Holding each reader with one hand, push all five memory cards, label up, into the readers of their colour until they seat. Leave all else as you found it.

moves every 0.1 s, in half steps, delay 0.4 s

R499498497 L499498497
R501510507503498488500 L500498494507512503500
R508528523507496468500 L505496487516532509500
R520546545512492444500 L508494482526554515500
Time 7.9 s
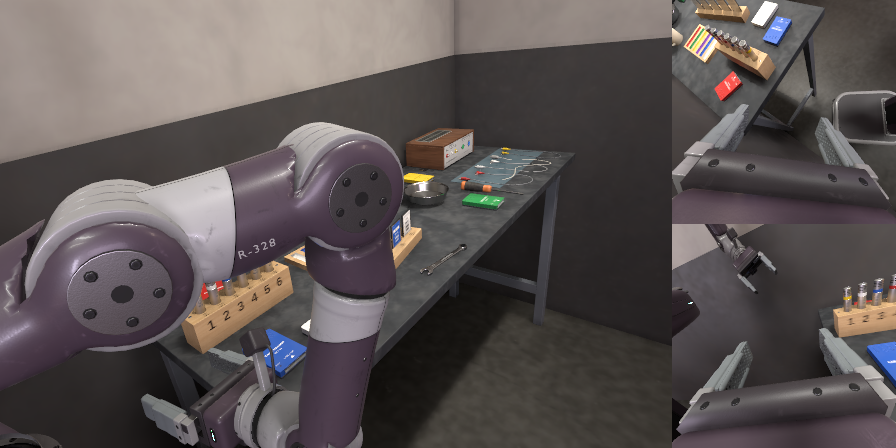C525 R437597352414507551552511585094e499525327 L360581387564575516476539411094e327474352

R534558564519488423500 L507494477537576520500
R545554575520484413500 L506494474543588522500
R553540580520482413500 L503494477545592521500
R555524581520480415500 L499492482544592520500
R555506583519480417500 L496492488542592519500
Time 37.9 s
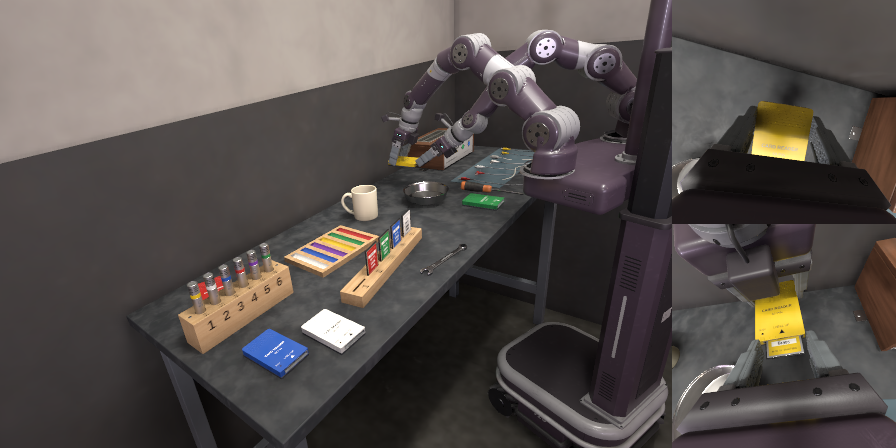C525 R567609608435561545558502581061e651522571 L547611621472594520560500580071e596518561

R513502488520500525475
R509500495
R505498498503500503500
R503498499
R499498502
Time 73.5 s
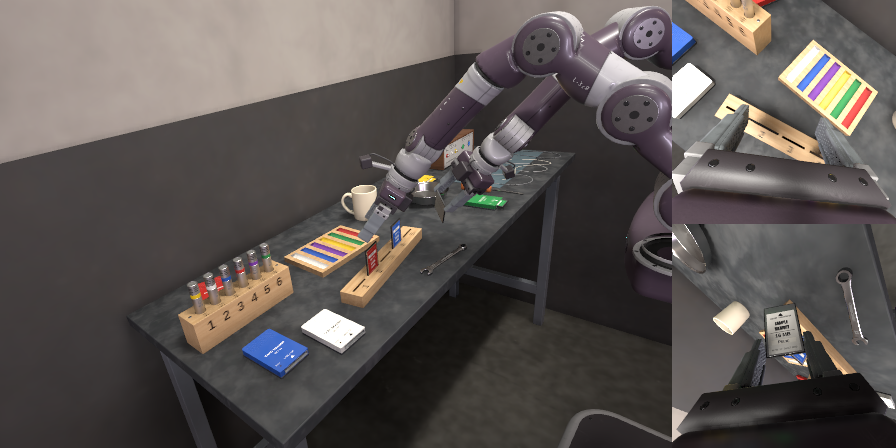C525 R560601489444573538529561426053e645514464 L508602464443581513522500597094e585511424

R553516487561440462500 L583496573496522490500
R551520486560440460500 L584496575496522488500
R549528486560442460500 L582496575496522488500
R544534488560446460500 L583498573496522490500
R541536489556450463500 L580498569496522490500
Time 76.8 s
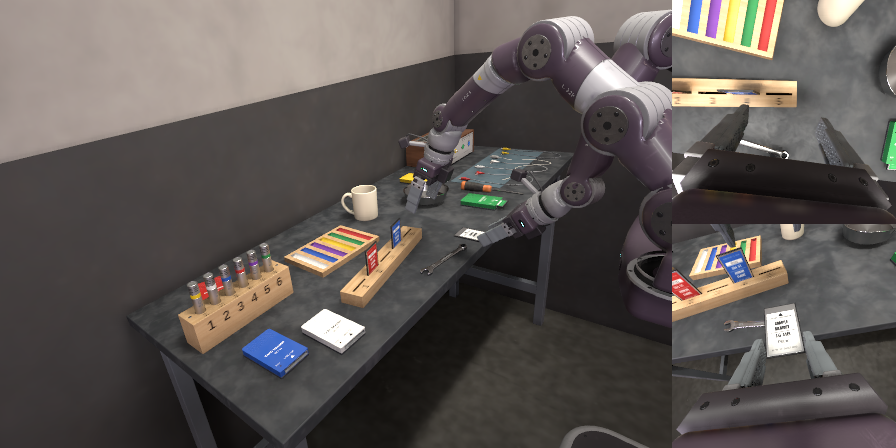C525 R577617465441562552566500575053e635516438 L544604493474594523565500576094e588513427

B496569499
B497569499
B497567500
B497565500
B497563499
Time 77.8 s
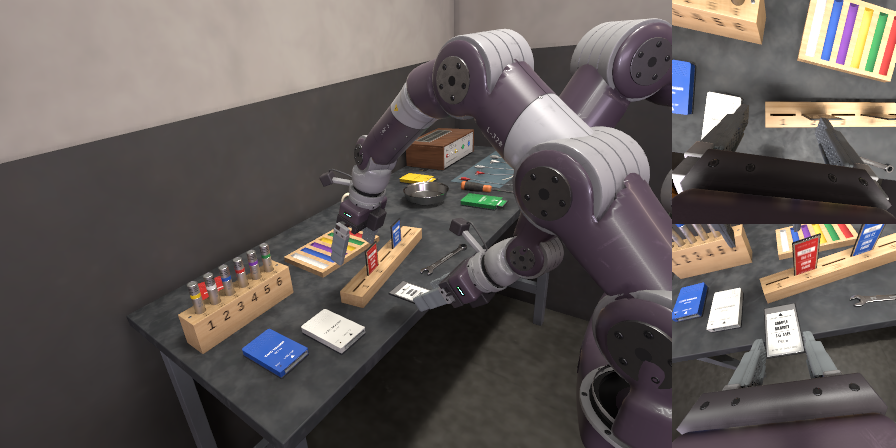C525 R530617410441562552566500575053e588516383 L497604438474594523566500575094e541513373

B499526500
B499518500
B499509500
hold
hold
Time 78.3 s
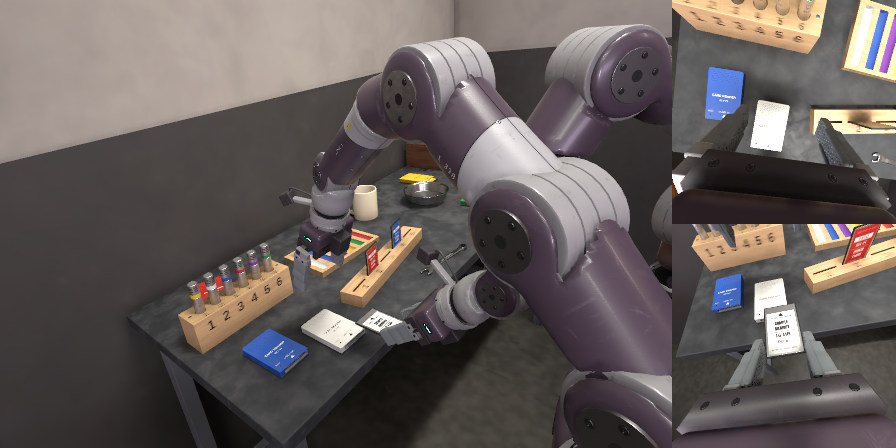C525 R514617391441562552566499575053e572516364 L480604419474594523566500575094e525514354

hold
hold
hold
R503502499 L503512499
R504506502 L506528502
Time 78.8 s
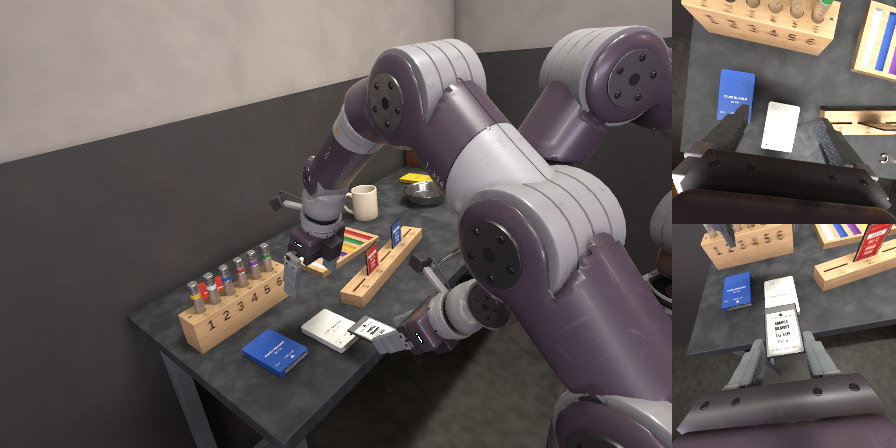C525 R511617388441562552566500575053e569516360 L478604416474594523566500575094e522514350

R503512503 L507548505500502500500
R503516503 L506564502
R504518502 L506570502
R504520502502502501500 L507568503500502500500
R504518502 L506560502
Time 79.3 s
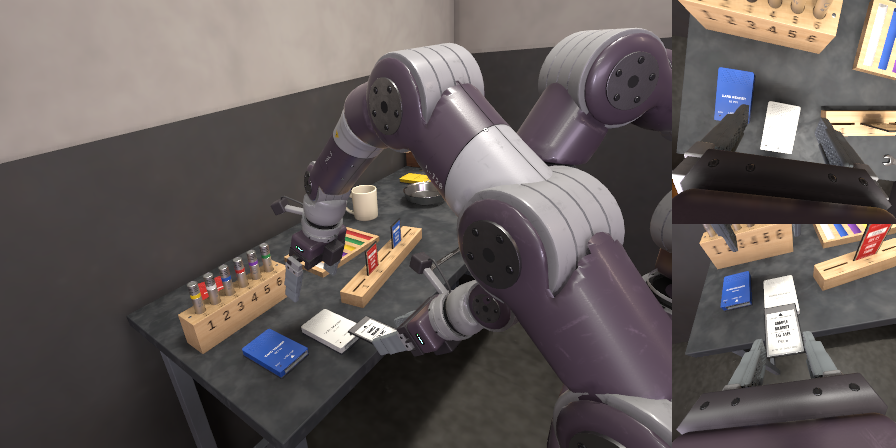C525 R511617388441562552566500575053e568517360 L478607416474594523566500575094e522515351

R506518502 L504550502
R506514502 L503536499
R504508502 L503520499
L501506498
hold
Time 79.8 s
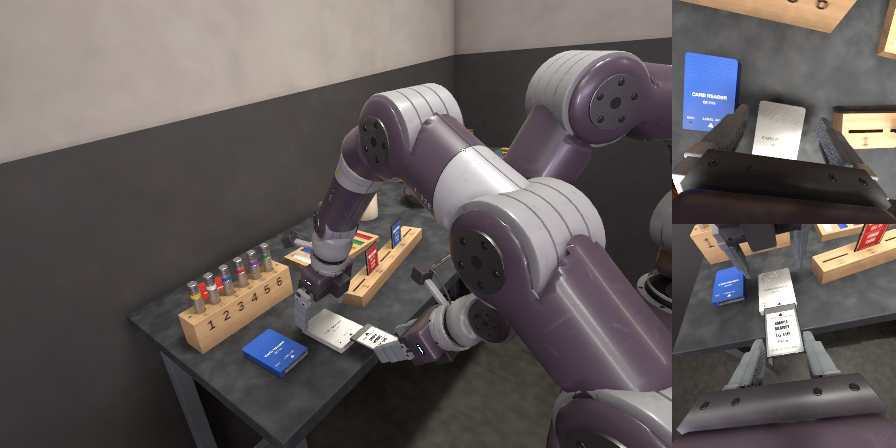C525 R511623389442561553567499574053e565521360 L479625417475594523567500574094e519525357

R501498498
L503498499500500500460
L503500499500500500460
L502500501500500500460
L503500499500500500490
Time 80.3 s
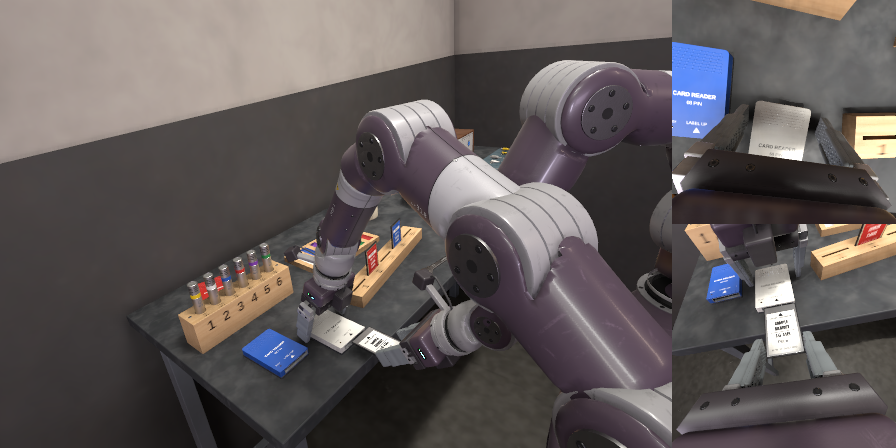C525 R512625389442561553567499574053e564523360 L479631417475594523567500574094e518528359

L501500498500500500490
L501506498500500500490
L501510498
hold
hold
hold
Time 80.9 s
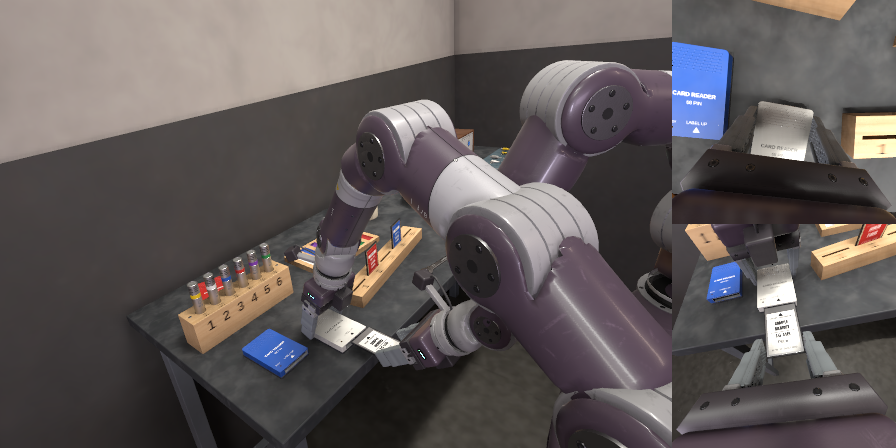C525 R512625389442561553567499574053e564523360 L479631417475594523567500574071e518528359

hold
R496510505
R491518507497502501500
R491516505
R494508504
R492502508
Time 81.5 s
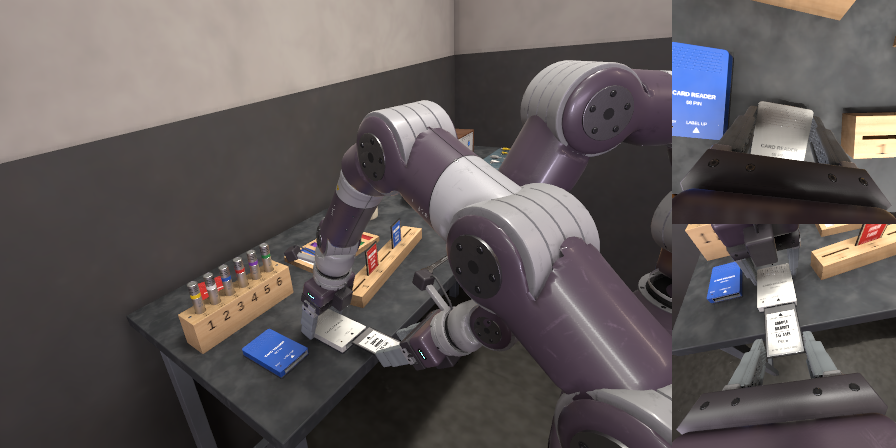C525 R512626389442561553567499574053e564523360 L479631417475594523567500574071e518528359

R488498513
R482498517
R478498521
R474498526
R472498527
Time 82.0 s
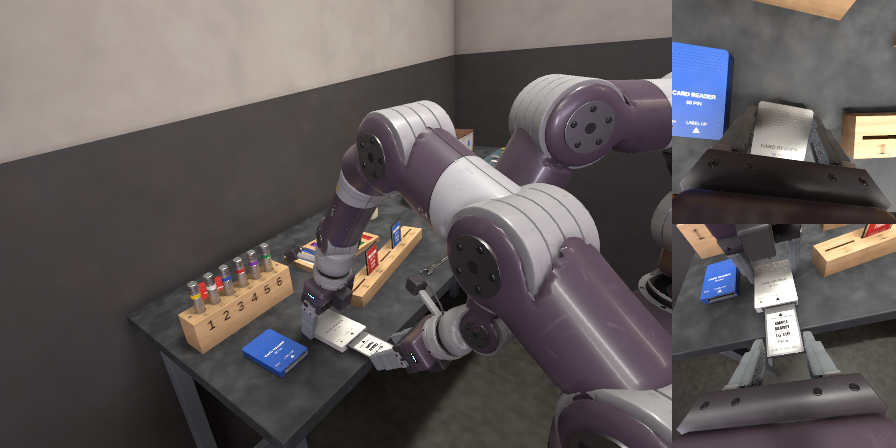C525 R509629391442562553567500574053e561527362 L479631417475594523567500574071e518528359

R472498527 L503512497
R474498526
R482498518
R492498510
R496498505
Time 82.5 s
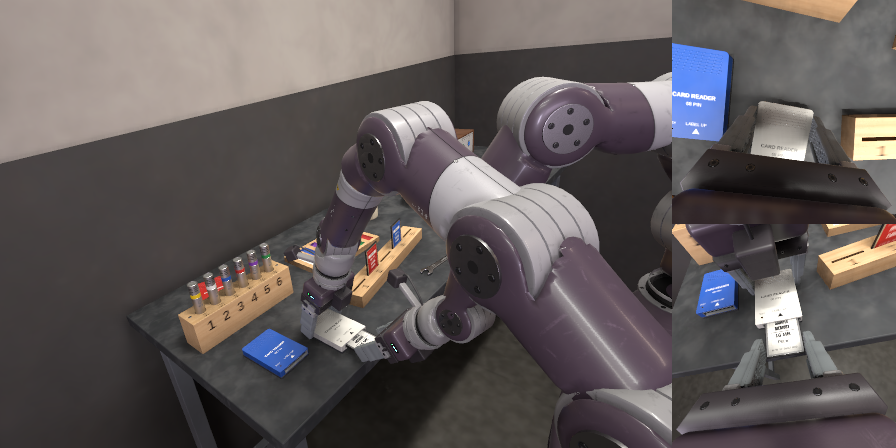C525 R502629397442563552567500574053e559527366 L479631417474594523567500574071e518528359

hold
hold
hold
R503498499500500500510
R503498499500500500508
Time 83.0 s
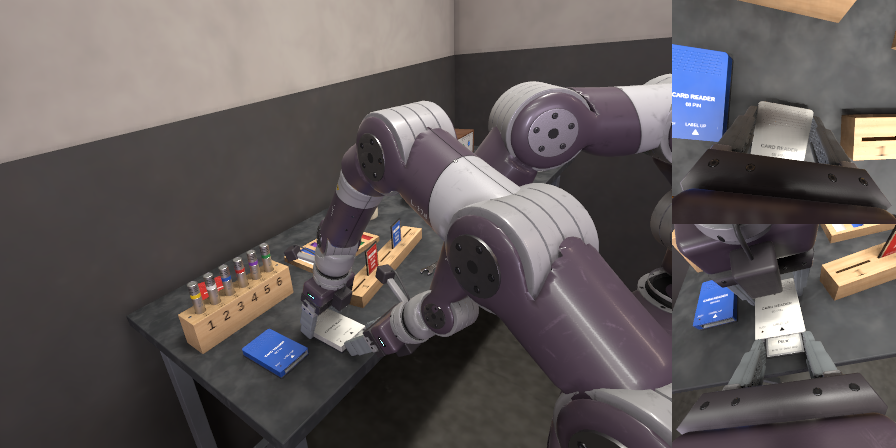C525 R498629401442562553567500574053e558529369 L479631417474594523567500574071e518528359

hold
hold
R504500495
R511502489
R517502485502500501500
R517502485
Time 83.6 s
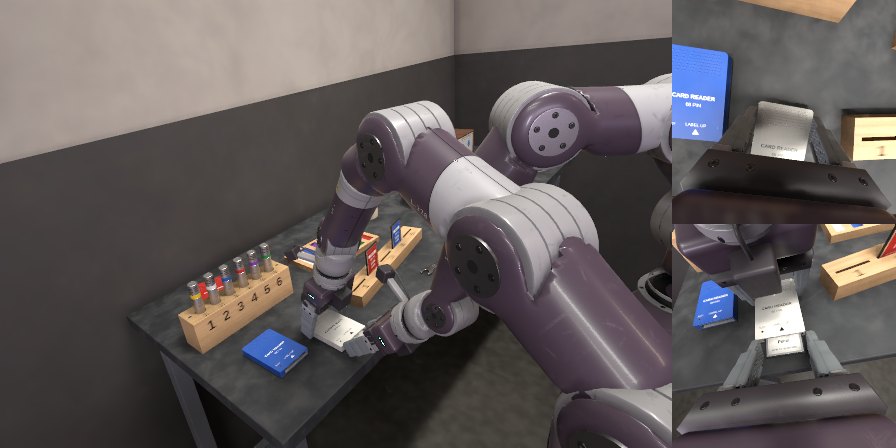C525 R498629401442562553567500574061e558529369 L479631417474594523567500574071e518528359

R511500489
R507500494
hold
hold
R500498500500500500475
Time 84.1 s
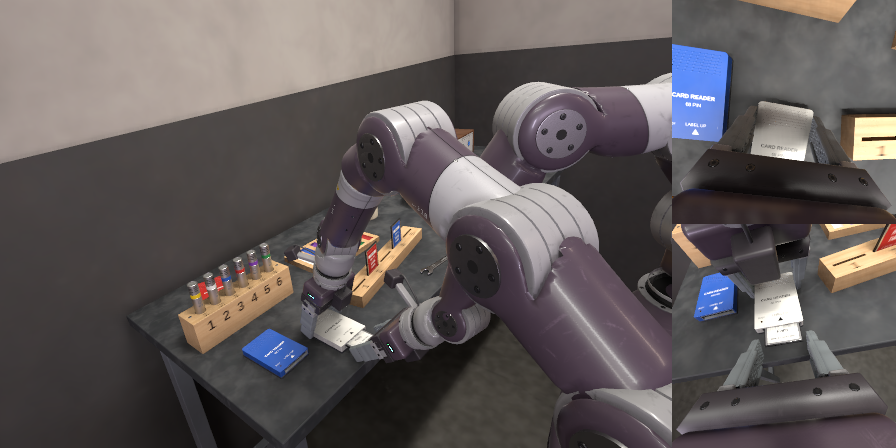C525 R501629398442561553567500574061e558529367 L479631417474594523567500574071e518528359

hold
hold
hold
R498500504
R492500508
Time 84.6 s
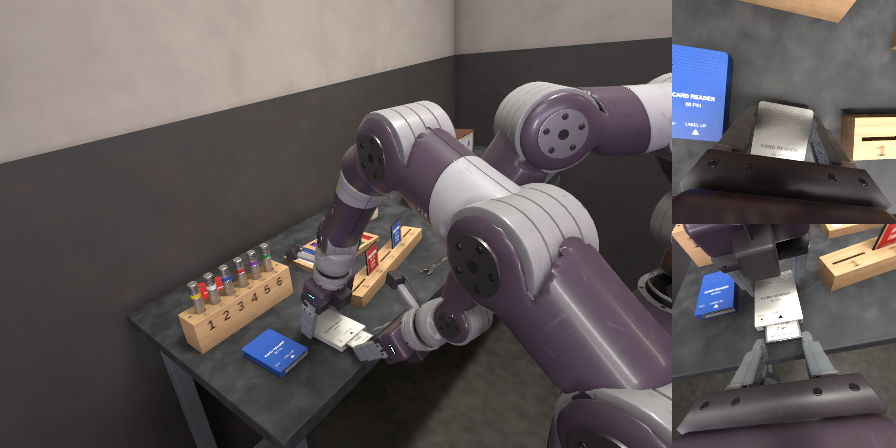C525 R502629398442561553567500574036e559529367 L479631417474594523567500574071e518528359

R489498511
R486498514
R482500517
R476502521
R476504522
R476506521
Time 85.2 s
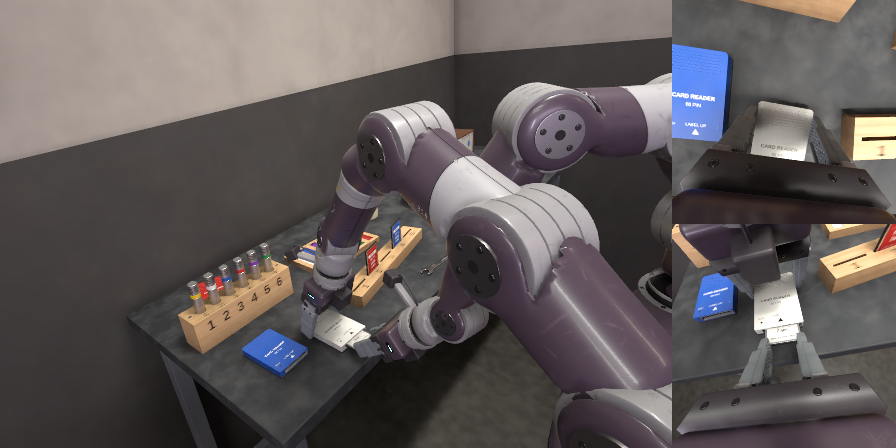C525 R501629399442562553567500574036e558529368 L479631417474594524567500574071e518529359

R480508518
R479508519
R487506510 L511510489
R504502495 L512508487
R521498481501500503523 L512504487497500497523
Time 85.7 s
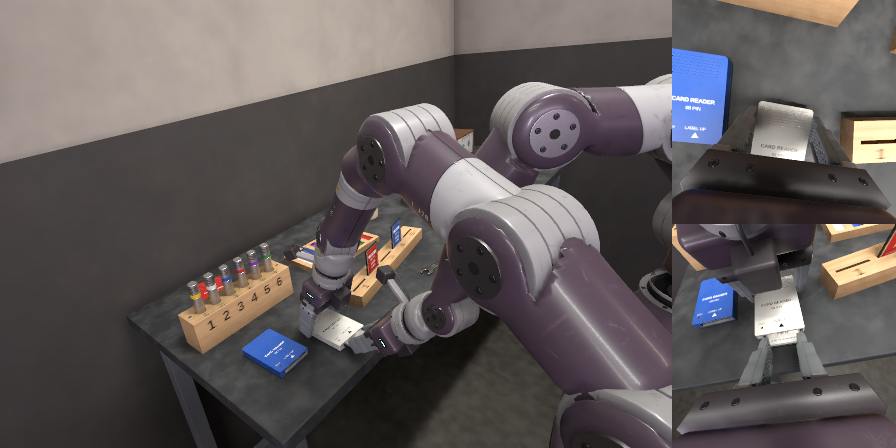C525 R499629401442562553567500574036e557529369 L478631418473593524567500574071e518529360

R531492472 L511502489
R526484474 L506496496
R520488482
R510492491 L500496500
L500498500
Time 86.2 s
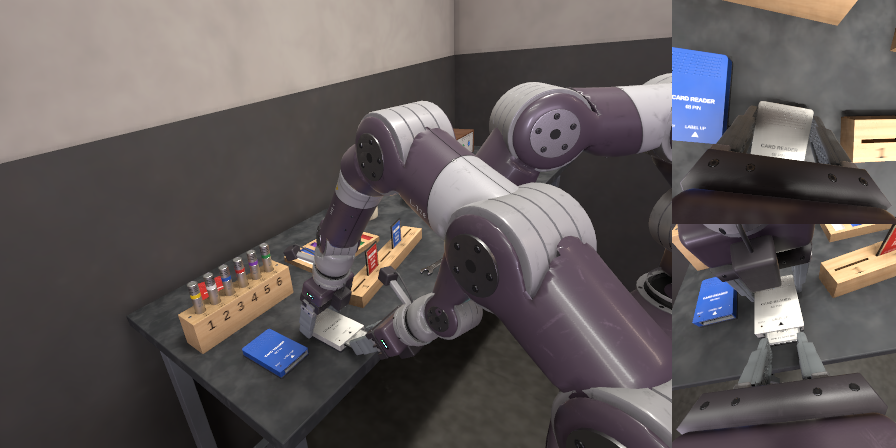C525 R500629400442562553567500574050e558529368 L479632417474594523567500574086e518528359

R503498499
hold
hold
R501488498497502501500 L503486499502500501500
R498476499494506504500 L501470498503500503500
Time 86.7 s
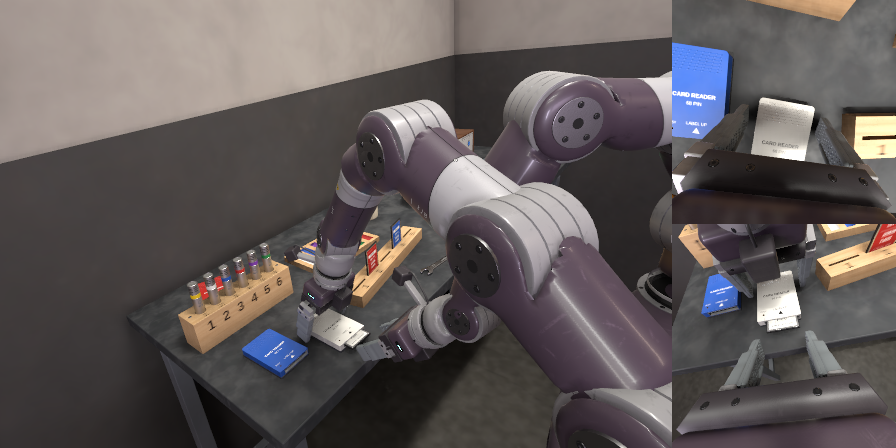C525 R504627396441561553567500574059e561526365 L479631417474594523567500574094e518528359

R500458500484516513500 L500448500504500506500
R500442500471526523500 L498432499506498507500
R498432499457538532500 L486432488508496508500
R496426500445548538500 L468440474507492509500
R495428502441554538500 L442454452507484509500
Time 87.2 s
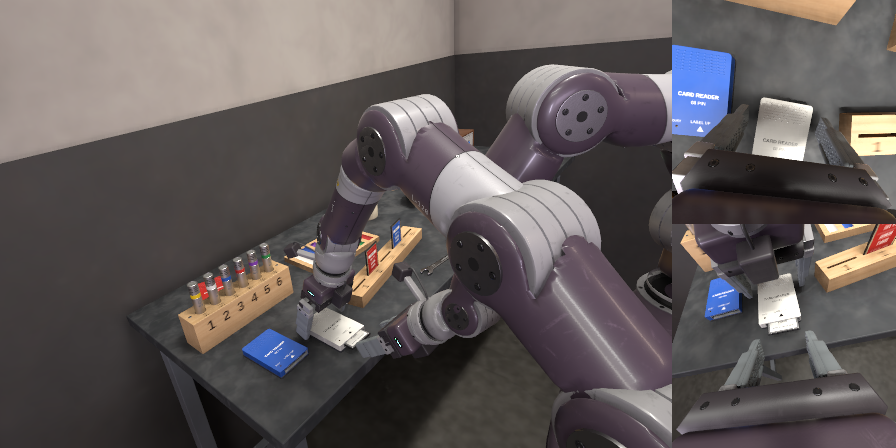C525 R504624396442562553569503573059e562524365 L479628417473593524567500574094e519526358

R494436504440558540500 L421470435507476509500
R490450504440560540500 L409478426505472509500
R487462505441560538500 L405480422505472509500
R484474507442560537500 L405480420504472510500
R484482507441560534500 L411482422503474510500
